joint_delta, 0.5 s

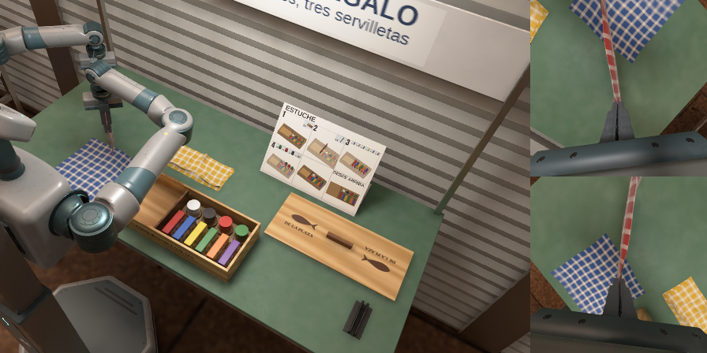R joints 89 -2 -80 90 92 -97 46, 509 158 158, -4 5 -100, 73 -68 -6, 2. L joints 104 43 -104 85 100 -90 -93, 667 329 159, -5 4 -100, -73 68 6, 2. Torso joints 695. Base. Camera -308 -882 1390, 59 26 -77, 49 -87 8

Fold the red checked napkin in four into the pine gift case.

R504492498502508502529501 L503501500506497497486501 T498 B500500500
